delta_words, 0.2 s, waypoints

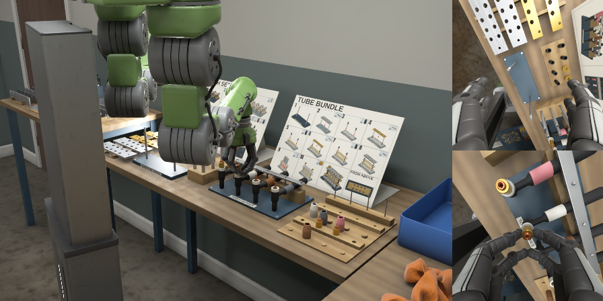R 43 573 1333, 0 100 0, 93 0 36, 12, tips 19 -14 146, 18 14 146, -18 6 143, -18 -6 143. L -257 460 1661, 0 100 0, 92 0 40, 126, tips 18 74 147, 18 -74 147, -18 -74 147, -18 74 147. Base. Camera 1529, 0 35 93, 100 0 0

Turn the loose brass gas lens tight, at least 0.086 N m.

R left 6 near 1 cw 18 close 12t500506498i500488496m500497499r500503499 L right 0 B500500500
